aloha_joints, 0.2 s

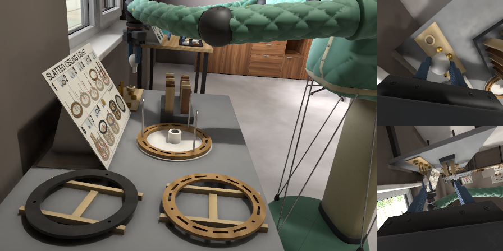R joints 51 81 -61 94 -30 66 91, 701 -524 973, 15 89 -42, -99 17 1, 66. L joints 82 1 -84 63 79 -91 99, 893 -206 927, 1 1 -100, -62 78 0, 44. Torso joints 666. Camera 792 1214 1259, -10 -91 -41, -99 8 8
[1.425, 0.023, -1.467, 1.094, 1.382, -1.584, 1.735, 0.40, 0.891, 1.415, -1.068, 1.647, -0.525, 1.153, 1.583, 0.60, 0.666]

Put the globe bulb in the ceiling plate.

[1.419, 0.129, -1.437, 1.241, 1.387, -1.625, 1.893, 0.36, 0.891, 1.415, -1.068, 1.645, -0.525, 1.154, 1.582, 0.60, 0.666]
